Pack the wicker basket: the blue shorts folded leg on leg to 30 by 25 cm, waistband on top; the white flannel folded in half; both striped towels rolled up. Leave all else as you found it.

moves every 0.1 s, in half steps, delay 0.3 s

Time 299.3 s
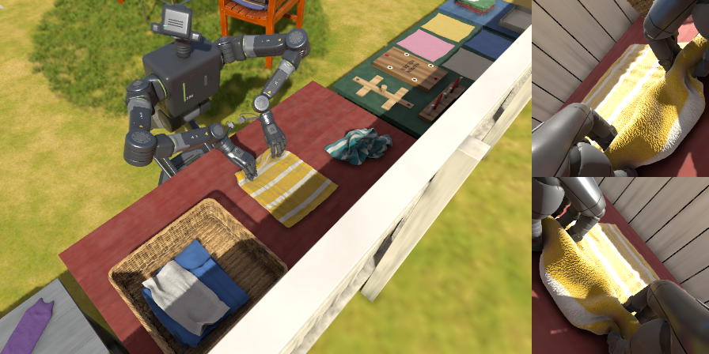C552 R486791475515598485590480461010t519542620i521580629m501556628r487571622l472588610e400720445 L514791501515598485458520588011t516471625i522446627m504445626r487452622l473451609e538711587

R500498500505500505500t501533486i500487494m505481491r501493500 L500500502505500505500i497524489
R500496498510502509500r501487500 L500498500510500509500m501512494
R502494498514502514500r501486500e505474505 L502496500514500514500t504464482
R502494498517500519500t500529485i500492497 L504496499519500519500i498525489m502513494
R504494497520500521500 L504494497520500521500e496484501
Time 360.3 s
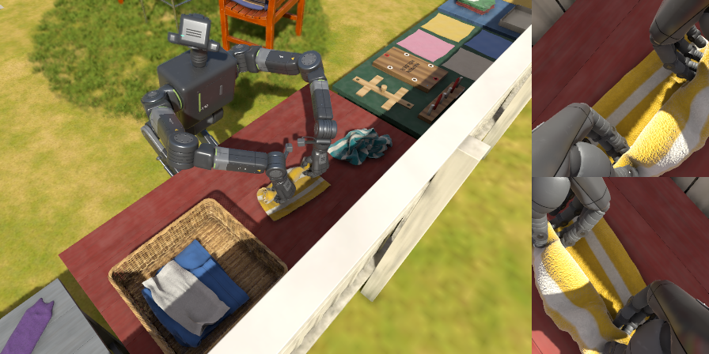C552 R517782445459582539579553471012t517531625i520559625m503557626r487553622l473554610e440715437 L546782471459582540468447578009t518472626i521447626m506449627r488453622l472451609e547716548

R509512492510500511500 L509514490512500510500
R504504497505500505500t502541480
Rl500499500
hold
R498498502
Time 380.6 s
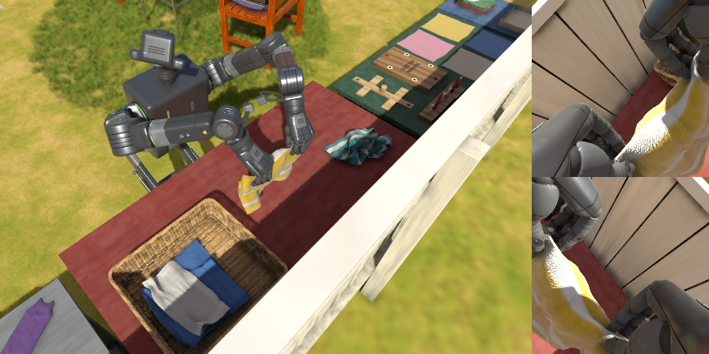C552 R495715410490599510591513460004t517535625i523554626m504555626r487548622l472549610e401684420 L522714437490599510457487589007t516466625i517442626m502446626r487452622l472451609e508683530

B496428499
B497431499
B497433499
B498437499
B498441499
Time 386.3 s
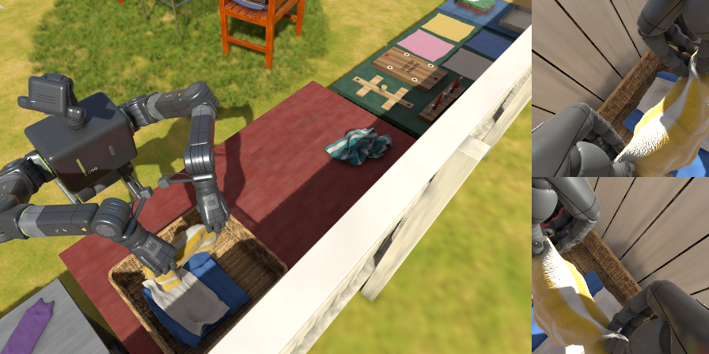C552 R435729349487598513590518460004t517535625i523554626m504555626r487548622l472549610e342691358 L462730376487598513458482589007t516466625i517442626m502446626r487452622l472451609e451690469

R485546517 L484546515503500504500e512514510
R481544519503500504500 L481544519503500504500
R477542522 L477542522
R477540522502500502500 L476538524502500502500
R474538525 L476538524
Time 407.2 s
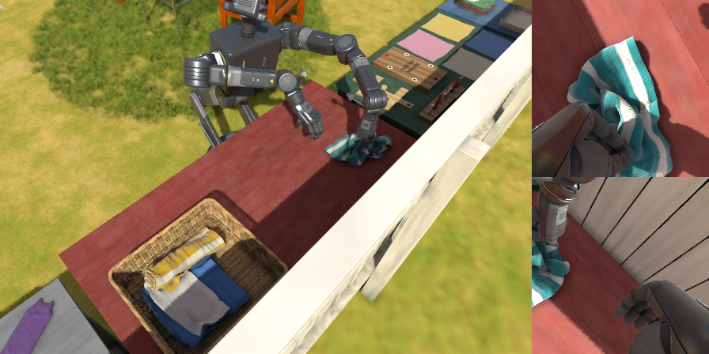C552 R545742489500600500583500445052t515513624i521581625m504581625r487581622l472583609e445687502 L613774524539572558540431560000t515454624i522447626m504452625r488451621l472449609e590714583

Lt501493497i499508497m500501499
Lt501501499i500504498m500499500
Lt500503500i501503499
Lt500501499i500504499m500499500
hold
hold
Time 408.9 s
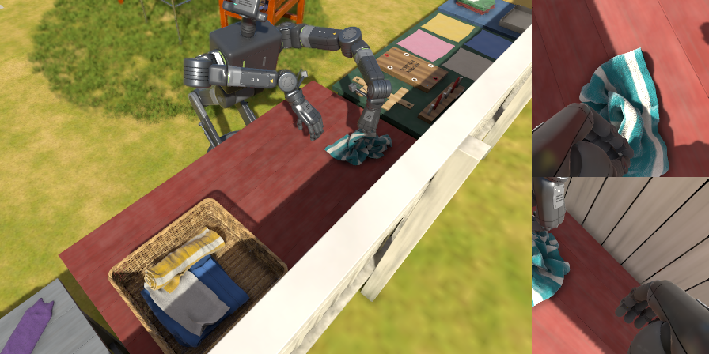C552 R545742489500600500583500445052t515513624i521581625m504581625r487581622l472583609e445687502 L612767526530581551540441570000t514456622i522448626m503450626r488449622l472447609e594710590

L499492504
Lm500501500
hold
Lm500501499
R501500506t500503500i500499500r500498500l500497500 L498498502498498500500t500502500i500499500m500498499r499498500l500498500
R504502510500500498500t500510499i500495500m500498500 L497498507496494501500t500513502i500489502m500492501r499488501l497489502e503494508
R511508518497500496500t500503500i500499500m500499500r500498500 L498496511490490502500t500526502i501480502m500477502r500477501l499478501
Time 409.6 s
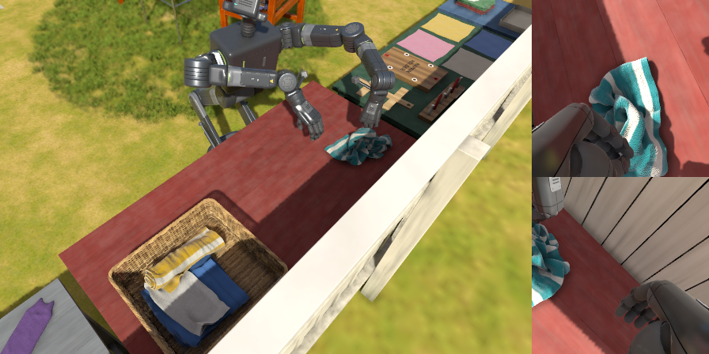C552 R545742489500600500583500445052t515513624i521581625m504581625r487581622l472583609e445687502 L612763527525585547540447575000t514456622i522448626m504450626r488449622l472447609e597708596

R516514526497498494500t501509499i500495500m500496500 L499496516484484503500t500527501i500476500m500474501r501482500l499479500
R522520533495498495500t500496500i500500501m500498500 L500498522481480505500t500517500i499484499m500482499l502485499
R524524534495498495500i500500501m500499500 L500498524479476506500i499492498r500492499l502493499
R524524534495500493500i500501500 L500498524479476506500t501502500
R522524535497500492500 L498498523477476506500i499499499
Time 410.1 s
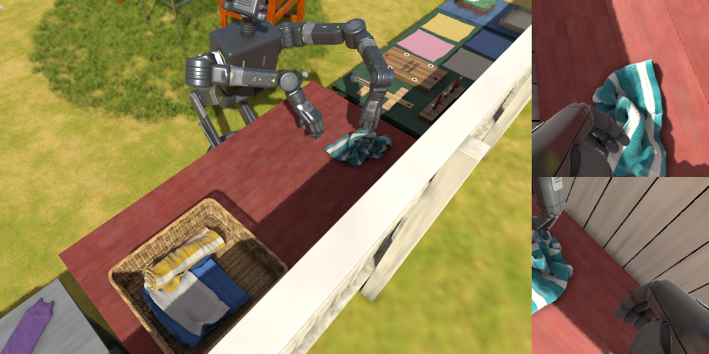C552 R548744492503600499584497445041t515521624i521576625m504578625r487579622l472580609e447687502 L612763528520588542535453581040t514481624i523426627m504426627r488428622l470425610e600707601

R520524533497500492500e525498506 L496498523477476506500
R518524534495498493500e525498506 L496498523477476506500t500499501i499501500
R517524532495498493500e525498506 L496500525479476506500t500499500
R517524532495498493500 L496500525479476506500
R517526530495498493500 L494500525479476506500
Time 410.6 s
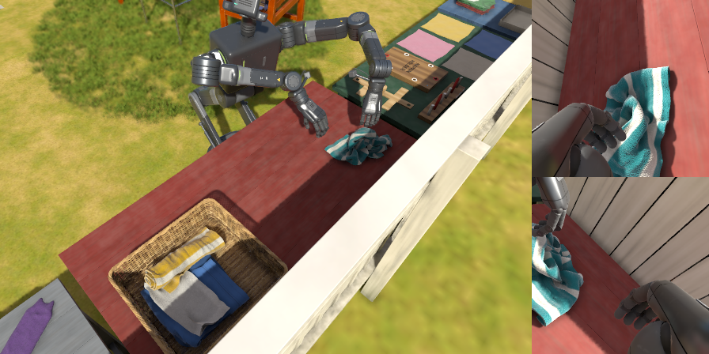C552 R554751501509599494584490446047t515516624i521577626m504578625r487579622l472580609e453686503 L611763534508596526517473595048t515485624i521422626m503422626r487421621l472420610e607708621

R517526528495498493500 L494500525479476506500e506504562
R515526526497498492500 L492500526478476502500
R513526526496498490500 L492502524477476498500
R511526527494498491500 L490504524479476495500
R511526527494498491500 L490506524479476493500
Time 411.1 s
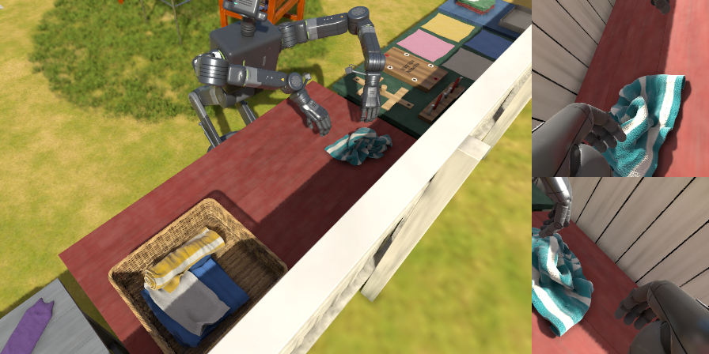C552 R559757507514599491584483448047t515516624i521577626m504578625r487579622l472580609e458687504 L610764538501599511500489599047t515484624i521423626m503422626r487421621l472420610e609709633

R511526527494498491500 L490508526479476493500
R511526527496498490500 L490510526479476493500
R509528527494498491500 L490512524479476495500
R508526523494498491500e524524496 L488514524479476493500
R506528523494498491500e524522498 L488516524479476493500
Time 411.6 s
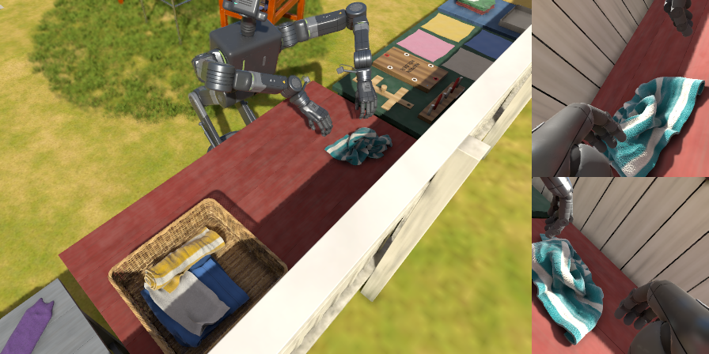C552 R562764513521597487583475450047t515516624i521577626m504578625r487579622l472580609e463692502 L609766543505600493481508598047t515484624i521423626m503422626r487421621l472420610e609711647

R506528523495498493500 L488516526477474494500
R504528524495498493500 L488516524479476495500
R504526522495498493500 L488516524479476493500
R503522518497498492500 L489514520483480495500
R500516512497498494500 L490510516485484496500
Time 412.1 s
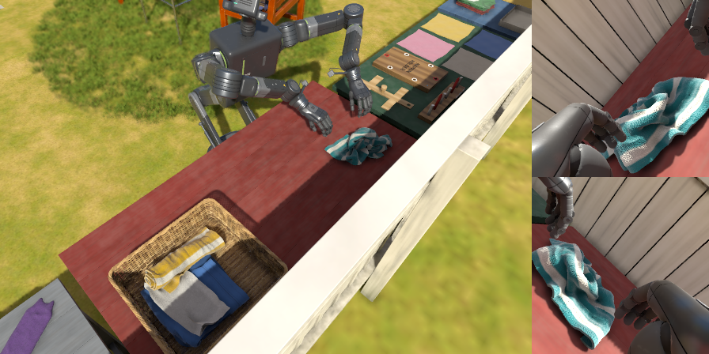C552 R565771519528595484582468453047t515516624i521577626m504578625r487578622l472580609e469698502 L607770549512597477462526589047t515484624i521423626m503422626r487421621l472420610e608718657

R499510508 L495504509491490497500
hold
R498500502500500498500
L496498501
hold
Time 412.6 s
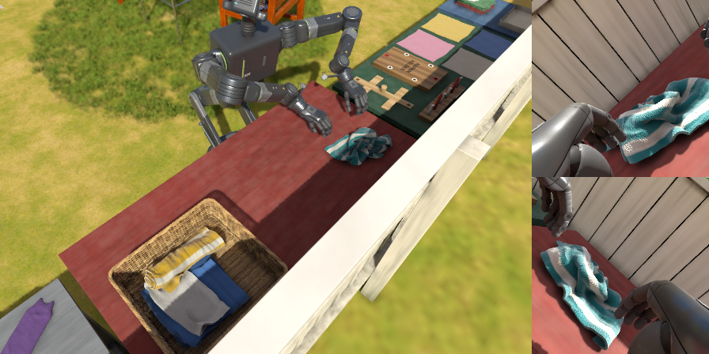C552 R566775522532593482581463455047t515516624i521577626m504578625r487578622l472580609e472704501 L605773552519593468452537579047t515484624i521423626m503422626r487421621l472420610e607724662

R498498498t500502501i500497500m500497500r500497500l500497500 L496498501t500497500i500504500m501503500r500503500l500501500
R498502498t500503500i500498500m500499500r500495500l500495500 L500504500498500498500i500503500m501502500r500505500l500504500
R499508496498502498500t501515498i500492499m500496499l500496500 L502510498495500497500t501485498i500508499m500505499
R503516491497504494500t500503500i500498500m500497500 L503522495491500495500t500497500i500502500m500503500
R506520489497504492500t501509499i500494499m500496500 L507526493489500494500t501491499i500506499m500504499
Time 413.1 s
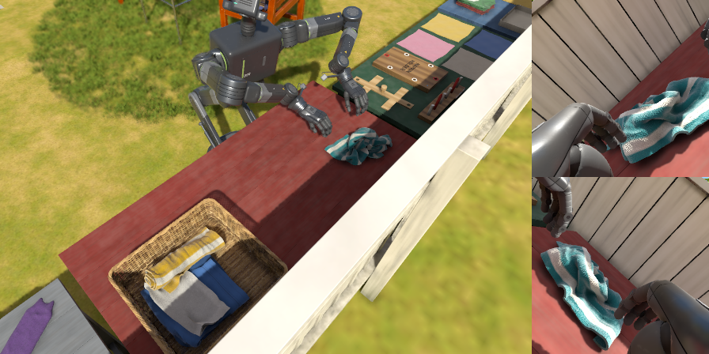C552 R566775522533593482581462455045t515516624i521576626m504576625r487577622l472578609e472704501 L605773552519593468452537580044t515483624i521425626m504424626r487423621l472421610e607724662

R508524487495506493500t499496501i500502500m500499500 L509532490487500492500t500505501i500498500m500501500
R510524486494506491500 L510530486484500490500m500499500
R512522486494506491500e511546494 L508530485484500490500
R512520486494506491500e507552491 L510526484484500490500
R512518486494506491500t500499500e507554493 L509524482484500490500e505514481
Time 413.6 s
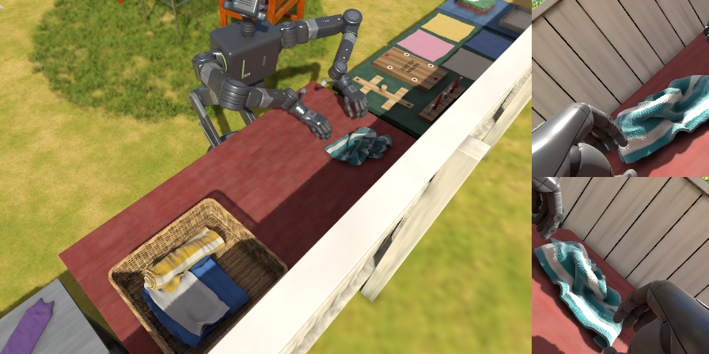C552 R568780520536591478578458453033t515524624i521571625m504572625r487574622l472576609e474709500 L607779550524589461454546576032t516476624i521429625m504428625r487426621l472424610e608727661

R512520488495504493500e505550495 L511520482487500492500
R516514485497504494500e506542497 L512516478491500493500
R518516485e504536497 L512516478
R517514483 L514512473
R518510485 L514508473
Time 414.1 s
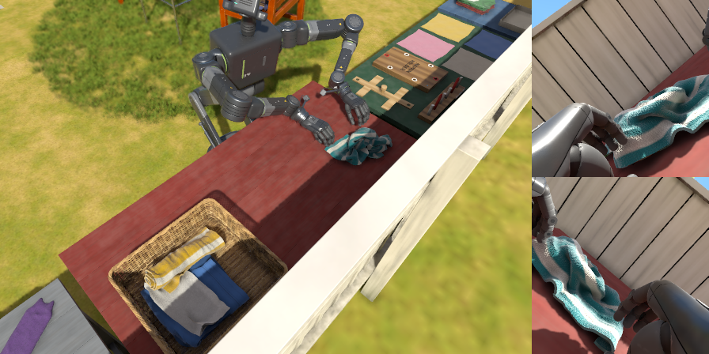C552 R572786516541587472572450452037t515521624i521573625m504573625r487574622l472576609e476722498 L611786545530581450458558570037t515479624i521427625m504427625r487426621l472424610e609731656

R514506487 L510506478
R511504492 L508502485
hold
L499498496
hold
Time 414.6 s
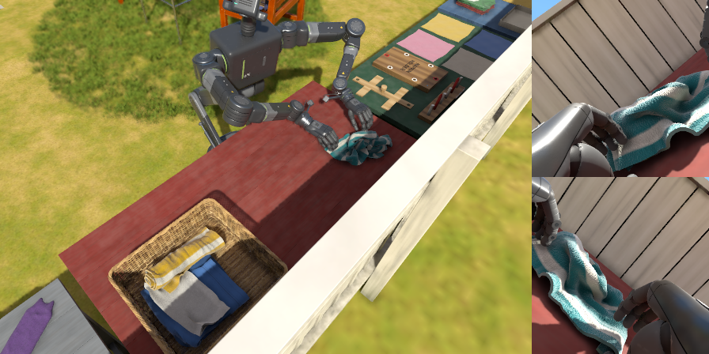C552 R576789513541587472572450451037t515521624i521573625m504573625r487574622l472576609e477726498 L614788540530581450458559569037t515479624i521427625m504427625r487426621l472424610e610733650

hold
hold
Lt499500500
hold
R496496499 L496498501
Li501499500
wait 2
Lt500501500
Rt500503500i500498500m500498500r500497500l500497500 Lt500498500i500502500m500502500r500503500l500502500
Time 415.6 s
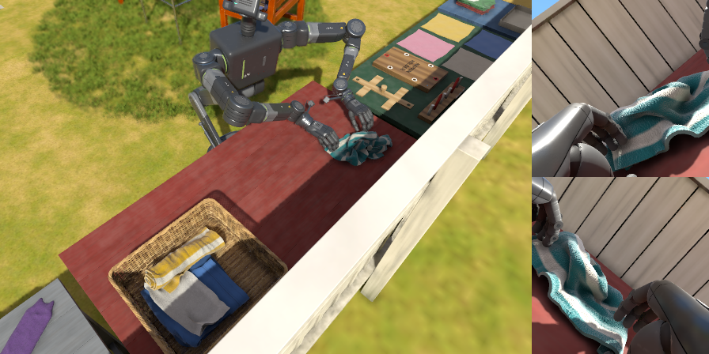C552 R576788512541587472572450451037t515521624i521573625m504573625r487574622l472576609e477726498 L614788539531581450458559569037t515479624i521427625m504427625r487426621l472424610e611733650

Rt500505500i500496500m500496500r500495500l500495500 Lt501495500i499504500m500505500r500505500l500504500
Rr500495500l500495500 L498496500i499504500r500505500l500504500
Rt500504500i500496500m500496500r500495500l500495500 Lt500496500i500504500m500505500r500505500l500505500
Rt500504500i500496500m500496500r500495500l500495500 Lt500496500i500504500m500505500r500505500l500505500
Rt500504500i500496500m500496500r500495500l500495500 Li500504500m500505500r500505500l500506500
Rt500504500i500496500m500496500r500495500l500495500 Lt500496500i500504500m500505500r500505500l501506500
Rt500504500i500496500m500496500r500495500l500495500 Lt500496500i500504500m500505500r500505500l501506500
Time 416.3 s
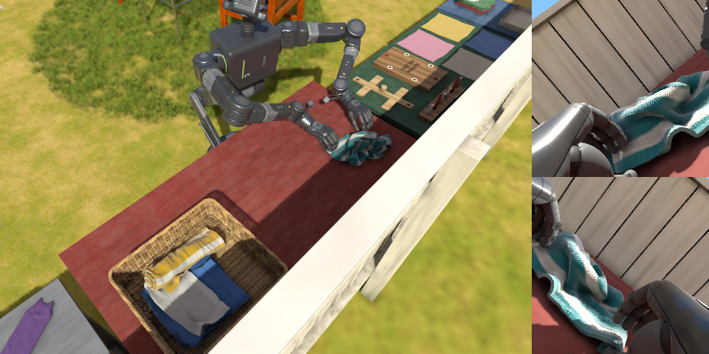C552 R576788512541587472572450451027t515526624i521568625m504568625r487567622l472569609e477726498 L614788539531581450458559569026t515474624i521432625m504433625r487433621l472430610e611733650

Rt500504500i500496500m500496500r500495500l501495500 Lt500496500i500504500m500505500r500505500l500506500
Rt500504500i500496500m500496500r500495500l501495500 Lt500496500i500504500m500505500r500505500l500506500
Rt500504500i500496500m500496500r500495500l500495500 Lt500496500i500504500m500505500r500505500l500506500
Rt500504500i500496500m500496500r500495500l500495500 Lt500496500i500505500m500505500r500505500l500506500
Rt500504500i500496500m500496500r500494500l500495500 Lt500496500i500505500m500505500r500505500l500506500
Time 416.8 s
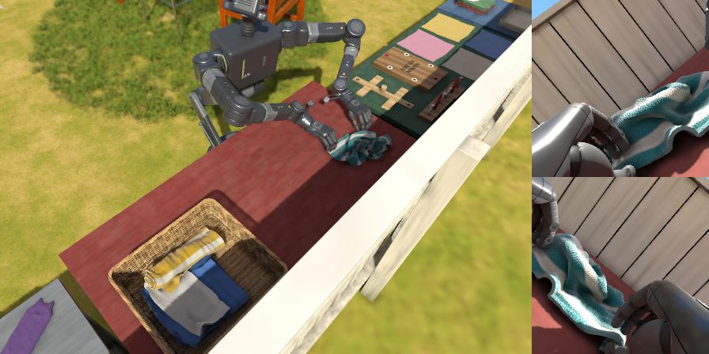C552 R576788512541587472572450451014t515532624i521562625m504561625r487559622l472561609e477726498 L614788539531581450458559569013t515468624i521438625m504440625r487441622l472439610e610733650

Rt500505500i500495500m500496500r500494500l500495500 Lt500496500i500505500m500505500r500505500l500506499
Rt500505500i500495500m500496500r500494500l500495500 Lt500495500i500505500m500506500r500505500l500505499
Rt500505500i500495500m500496500l500495500 Lt500495500i500506500m500506500r500505500
Rt500506500i500494500m500495500 Lt500494500i500506499m500506499
Rt500508500i500493499m500494500 Lt500492499i500507498
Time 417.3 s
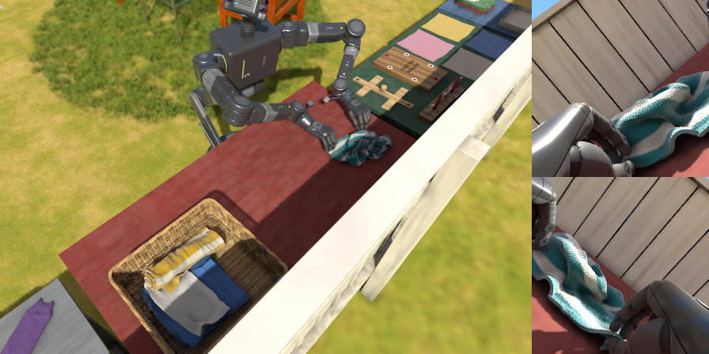C552 R576788512541587472572450451003t515538624i521556625m504556625r487551622l472554609e477726498 L614788539531581450458559569003t515463625i521444626m504447626r487448622l472448610e610733650

Rt500503499i500492498m500493499
Rt500511496m501495497 Lt501483494i499509497m501506497
Rt502528490i498484494m501490495 Lt503472487i498514494m501510495
Rt504542482i497478490m501487494 Lt505463479i497521490m501512493
Rt504545478i496475488m501486493
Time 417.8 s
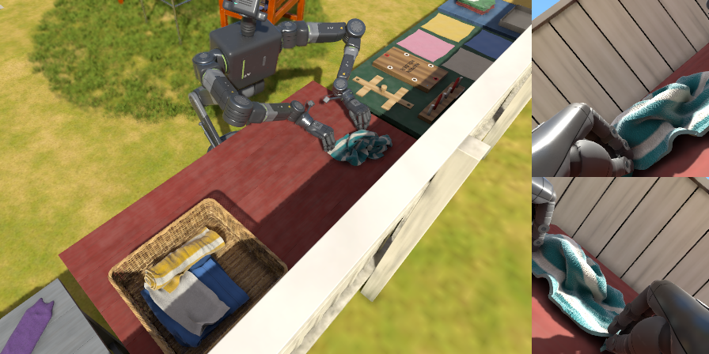C552 R576788512541587472572450451000t515538627i522553627m503553627r487547622l472549609e477726498 L614788539531581450458559569000t515459626i521450625m504451627r487453622l472451609e610733650

hold
Rm504487493 L498496498t505469482
R498496498 Lt505469482
L498494500
hold
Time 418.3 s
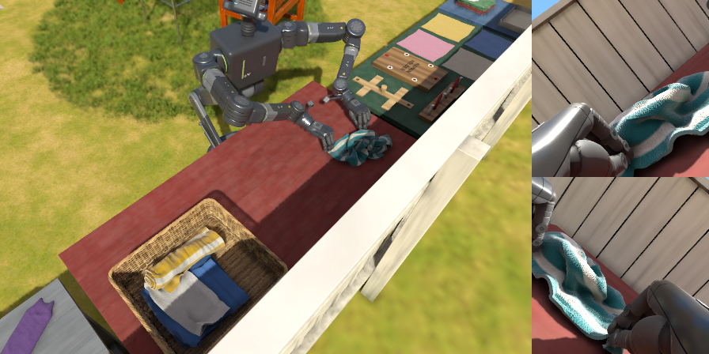C552 R576788512541587472572450451000t515544625i522553626m501550626r487547622l472549609e477726498 L614788539531581450458559569000t515453623i522449626m505454625r487453622l472451609e610733650

hold
L498496498
L498494498
hold
hold
R498496500 L498496500
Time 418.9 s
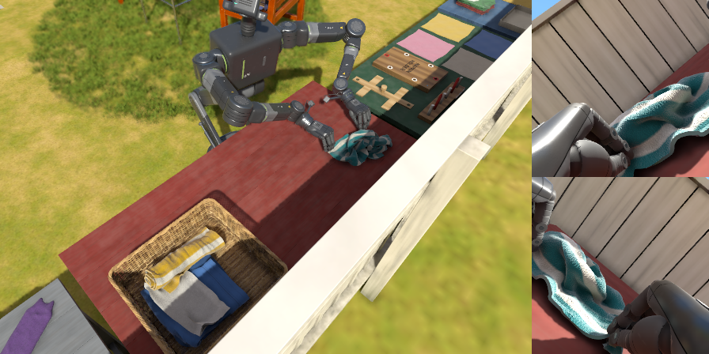C552 R576788512541587472572450451000t515544625i522553626m501550626r487547622l472549609e477726498 L614788539530581450458559569000t515453623i522449626m505454625r487453622l472451609e610732650

hold
L498494500
hold
hold
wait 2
R496492501 L496492503500500502500
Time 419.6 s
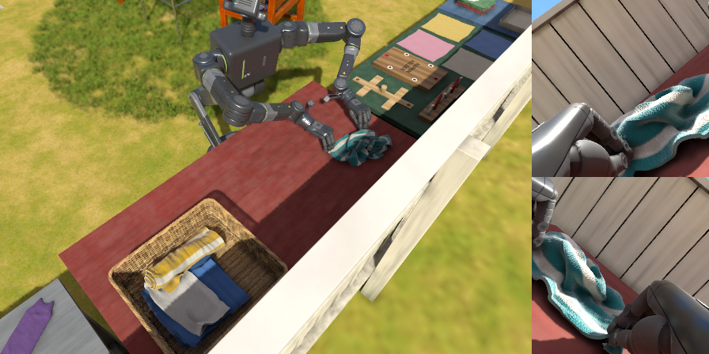C552 R576788512541587472572450451000t515544625i522553626m501550626r487547622l472549609e477726498 L614787539531581450458559569000t515453623i522449626m505454625r487453622l472451609e610732650

R494486501 L493486505502500502500
R490478502 L489476510505500503500
R486472502 L486470513507500503500
R486466502e489474498 L486466514507500503500
R486464502e489472498 L487464516507500503500
R486466502e489474498 L485466517507500503500
R484468503e488478498 L486468514507500505500t500504501i499500499m499495500r500496500l500496500e498478514
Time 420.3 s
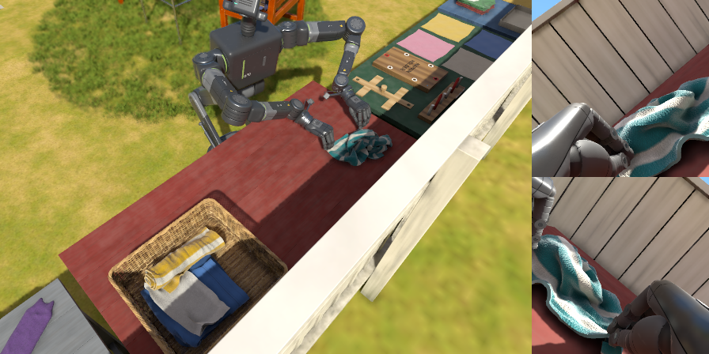C552 R575785512541587472572450451000t515544625i522553626m501550626r487547622l472549609e476724498 L613784540529583452457556571000t515453623i522449626m505454625r487453622l472451609e610730652

R488472502 L488472512507500503500
R490480502 L491478508t501497499i499505498m499498500
R494490501 L493490505502500502500t502483492i499513495m499502498
Lt501491496i499509497m499501500
L498496500t500501500i499504499m500498501
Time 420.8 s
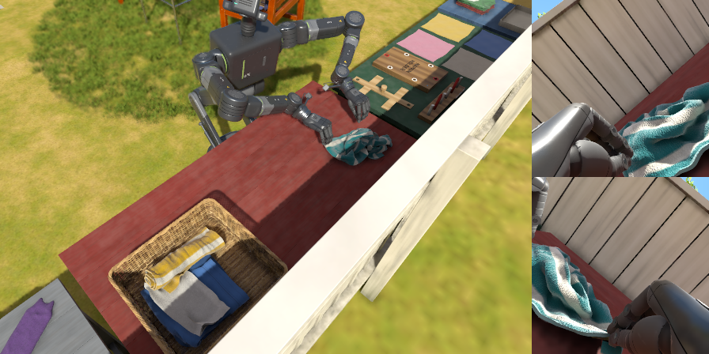C552 R572777513541587472572450452000t515544625i522553626m501550626r487547622l472549609e472718497 L610776544526586457455551574000t515455624i522447626m504452624r487450622l472448609e609725656

Li498503499m500498501
Lt500502500i499503499
hold
Lt500500499
Lm499498501
L498500498502500502500t500507501i501496501m499491502r500494501l499494501
L499502496507500503500t499520502i501484501m499481502r500486501l499486502
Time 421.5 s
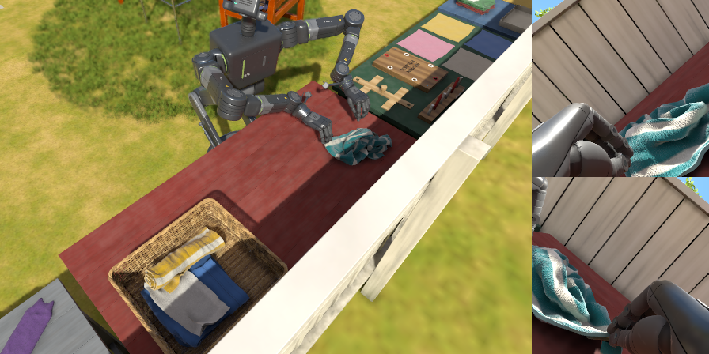C552 R572776513541587472572450451000t515544625i522553626m501550626r487547622l472549609e472718497 L610775545526587457455550574000t515455623i522447626m504452624r487449622l472447609e609725657

L501506492511500504500t500527501i501479501m500476501r500481500l500478501
L501510492513500506500i499480499m501483499r500480499
L500514490515500508500m501489499r500488499l502491499
L500516490516500510500i499495499r500494500l501495499
L500518490518500509500i499499499m500498500r500498500
L503518491518500509500
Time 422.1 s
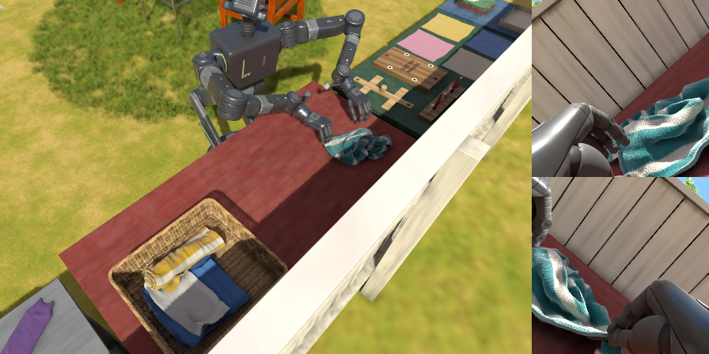C552 R572777513541587472572450451000t515544625i522553626m501550626r487547622l472549609e472718497 L610777544523590462454544577037t514480624i523427627m503428626r487429622l471426610e610724654

L503520491516500510500t501499501
L501520492514500510500i500501500m501501500
L501522492513500508500e501484469
L501522492513500506500
L501522494513500506500
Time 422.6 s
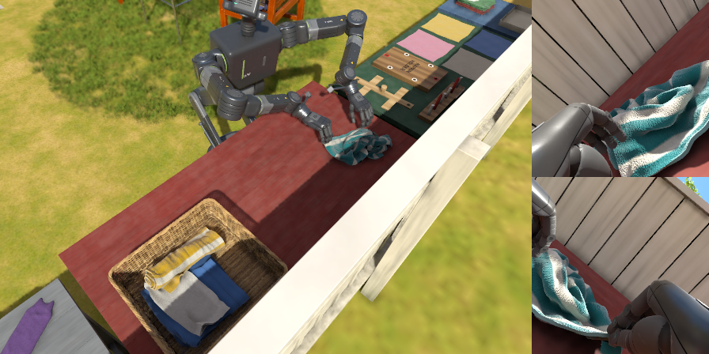C552 R572777513541587472572450451000t515544625i522553626m501550626r487547622l472549609e472718497 L611782542515596475451529582046t514484624i521423625m503423625r487423622l472422609e610721648

L501522496511500506500e503508481
L499520496509500505500e504514485
L500518498507500505500e502514489
hold
hold
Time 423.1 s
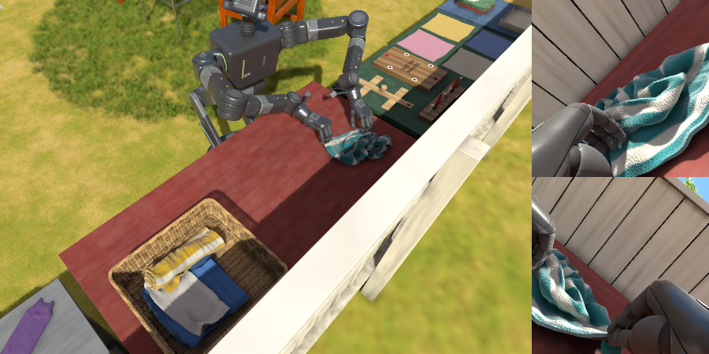C552 R572777513541587472572450451000t515544625i522553626m501550626r487547622l472549609e472718497 L611789540509599486449517585044t515483625i521424625m504424625r487423622l472421609e611720641

Lm499498500
hold
Li499500500
hold
L498506502500500498500t500495500i500504500m500504501r500505500l500504500
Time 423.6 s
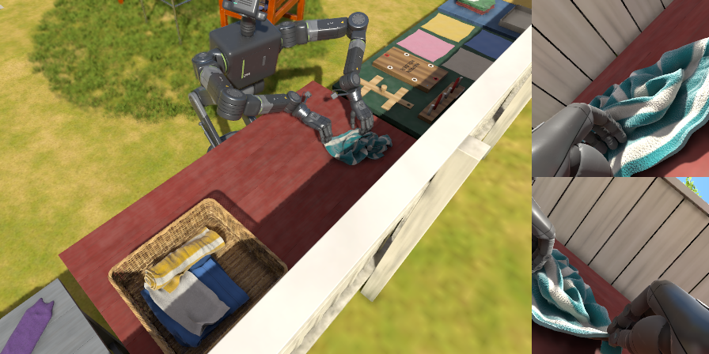C552 R572777513541587472572450451000t515544625i522553626m501550626r487547622l472549609e472718497 L611790540507599487449515585043t515483625i521424625m504424625r487423622l472421609e611720640

L500506502495500495500
L500506502491500493500t500495500i500504500m501504500r500505500l500504500
L498506502489498494500t500495500i500504500m500506500r500505500l500505500
L498506502489498494500t500495500i500504500r500505500
L498504502487500492500t500495500i500504500m500505500r500505500l500505500
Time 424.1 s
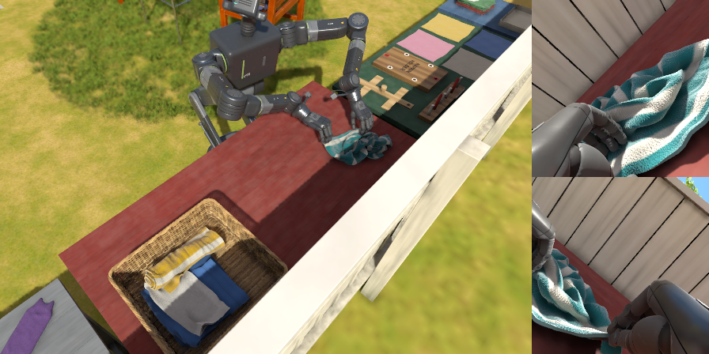C552 R572777513541587472572450451000t515544625i522553626m501550626r487547622l472549609e472718497 L611790539510598484450519584036t515478625i521427625m504428625r487428622l472425609e611721641

L498504502487500492500t500495500i500505500m500506500r500505500l500505500
L498504502487500492500t500495500m500506500r500505500l500505500
L498502500488500492500t500495500i500505500m500506500r500505500l500506500
L498500500488500492500t500495500i500505500m500506500r500506500l500506500
L498502500487500492500t500495500i500506500m500506500r500506500l500506500
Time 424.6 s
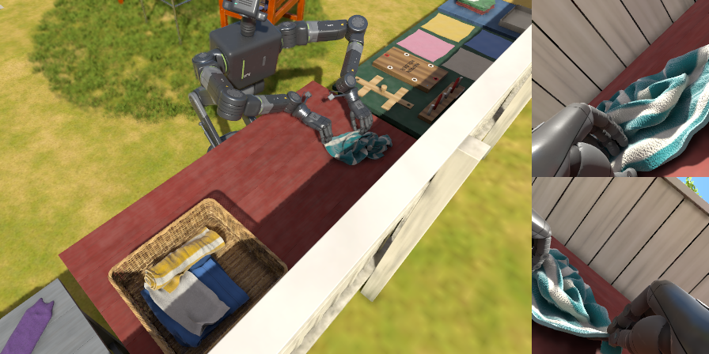C552 R572777513541587472572450451000t515544625i522553626m501550626r487547622l472549609e472718497 L612790539515595474451530582024t515472625i521430625m504435626r487435622l472432609e611725644

L500502498487500492500t500494499i500506499m500507499r500506500l501506500
L500502498487500492500t500493499i500507500m500507499r500506500l501506500
L500502498487500492500t499494499i500506500m500508499r500506500l500506500
L498502498487500492500t499498499i500506500m501502499r500506500l500506500
L500502498487500492500t499498499i500507499r500506500l500506500
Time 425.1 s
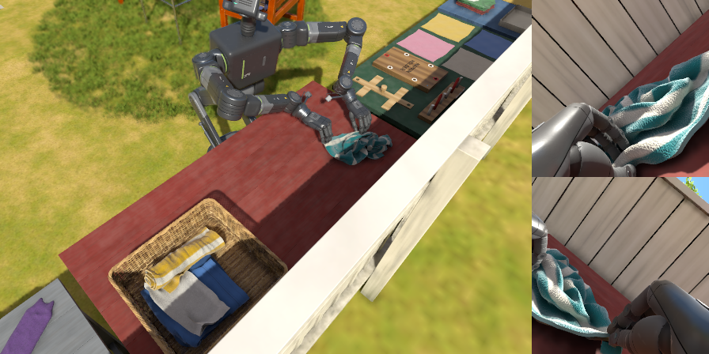C552 R572776513541587472572450451000t515544625i522553626m501550626r487547622l472549609e472718497 L612790538522591464454542578014t516468625i521436625m503441626r487444622l472442610e611730646

L499502496487500494500i500508499
L501500496487500494500i500508499
L501500494491500495500t499491498i500505498m500503499r500498499l500498500
L501500496495500497500t501476492i499511495m500507497
L500500498t503464484i498518492m500511495
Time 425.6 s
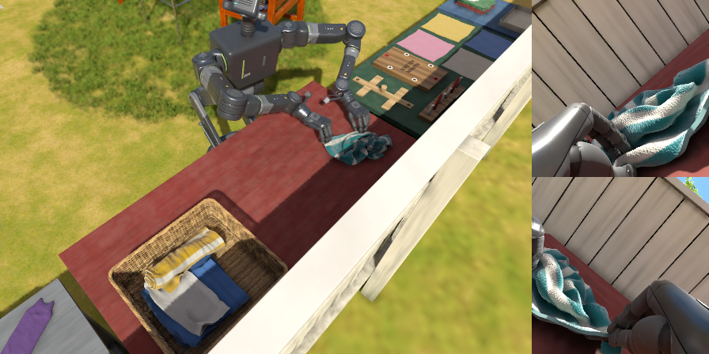C552 R572776513541587472572450451000t515544625i522553626m501550626r487547622l472549609e472718497 L613790537527585455456553573010t516468625i521443626m504443626r487453622l472450610e611734648

Lt504463481i498520491m501511495
Lm501510495
Lr500501500l500501500
Lm500511495
hold
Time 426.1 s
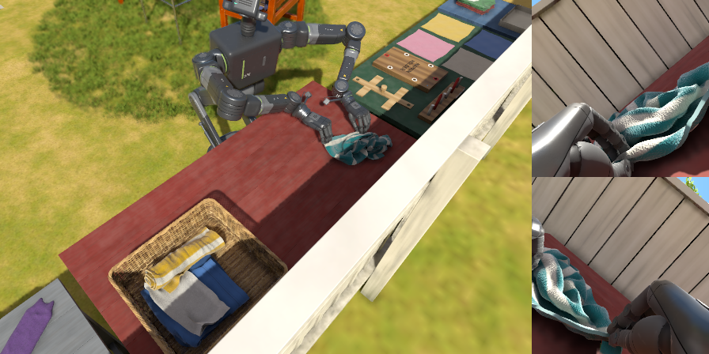C552 R572777513541587472572450451000t515544625i522553626m501550626r487547622l472549609e472718497 L613790536528583452457556571002t516461623i521444626m504445625r487450621l472448610e611735648

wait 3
L496492501
L493482505502500500500e500486502
L489470510502500502500
L488460514504500501500
L485454517505500503500
L483454521505500503500
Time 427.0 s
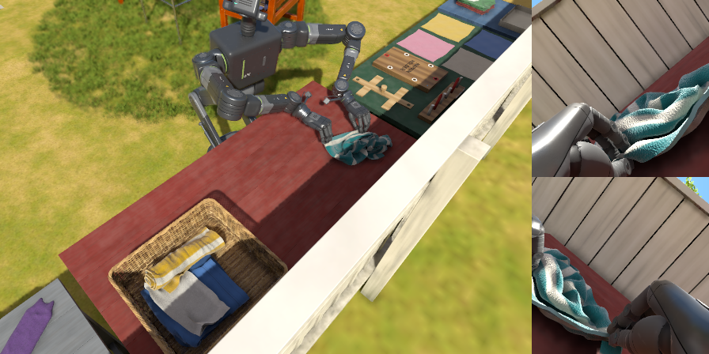C552 R572777513541587472572450451000t515544625i522553626m501550626r487547622l472549609e472718497 L613789537528583452457555571001t517460623i523444626m504445625r487451621l472449610e611734648

L480456524505500503500
L480460524504500501500
L483468519504500501500
L486478514
Lt503467483
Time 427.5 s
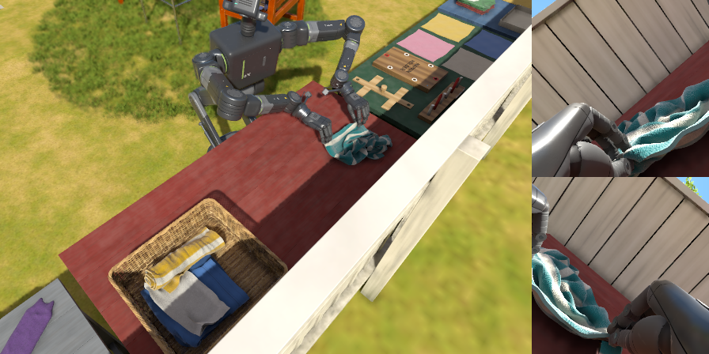C552 R572776513541587472572450451000t515544625i522553626m501550626r487547622l472549609e472718497 L609779542526586456456551573000t517460623i523444626m504445625r487451621l472449610e610729655

hold
L498498502i496521490
Lm501511495l500501500
Lr500501500
Li495521491
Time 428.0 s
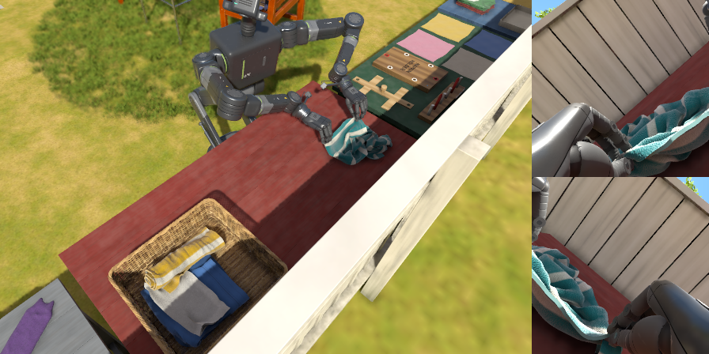C552 R572776513541587472572450451000t515544625i522553626m501550626r487547622l472549609e472718497 L607775544526586457455550574000t517460623i523444626m504445625r487451621l472449610e609728656

hold
R498494500 L498494498
R496484499 L497484496500502500500i499523490
R495468497 L499468494t505468483
R495452493e488468502 L499452492500504500500m501512495l500501500e498478502
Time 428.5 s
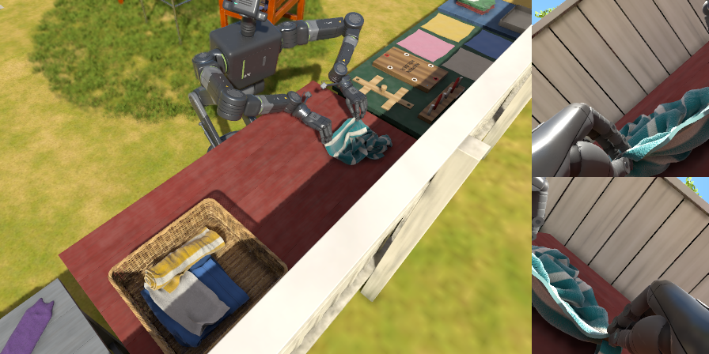C552 R572777513541587472572450451000t515544625i522553626m501550626r487547622l472549609e472718497 L608775544526587457455550574000t515459623i520444626m504445625r487452621l472450610e609728657

R495438493e484456503 L498440490500506500500r500501500e496472503
R492430491e483454505 L498432488500508500500t504467482
R490428489500502500500e478456504 L496430488500508500500
R490426488e476458504 L496428487500506500500
R490424488e477456506 L493426485500506500500
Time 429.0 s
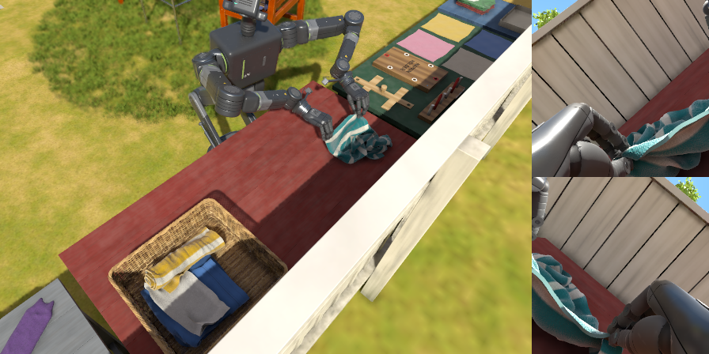C552 R571769511541587472572450452000t515544625i522553626m501550626r487547622l472549609e470712497 L608768543525587456457550575000t516459623i522445626m504446626r487452621l472451610e609725657

R490426488e475458508 L494428487500506500500e497484494
R490426488e475458510 L491428485500508500500e499474492
R488426488500502498500e475460510 L492430487500508500500e496468490
R487430486 L489428486500506498500
R487426484 L487428486500506498500
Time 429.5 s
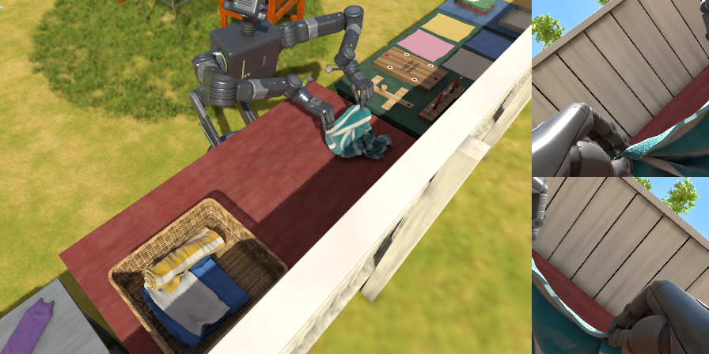C552 R570752509541587472572450451000t515544625i522553626m501550626r487547622l472549609e464702498 L607751539522587455461550577000t516459623i522444626m504446626r487453621l472451610e608719657

R486428486 L486428486
R484428487e471466511 L487428486500504500500
R484428487e472466513 L486428486498504500500
R481428485e472468513 L483428485498504500500
R481430485498498500500e471476509 L483430485498504500500
